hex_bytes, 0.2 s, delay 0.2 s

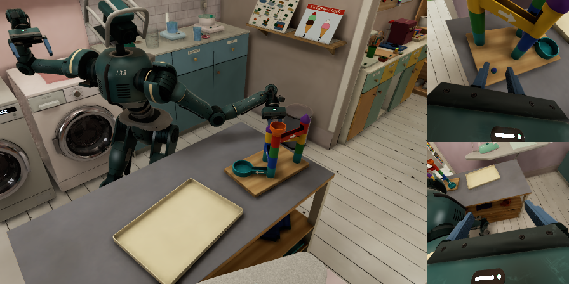R -728 415 1210, 51 55 -66, -77 -5 -63, 110. L 312 781 1209, 9 64 -76, -99 -1 -12, 37. Base. Camera 889, 1 57 82, 100 -1 0

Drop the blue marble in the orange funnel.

80080080080080080000078A7FC8E7800800800AA4800800800
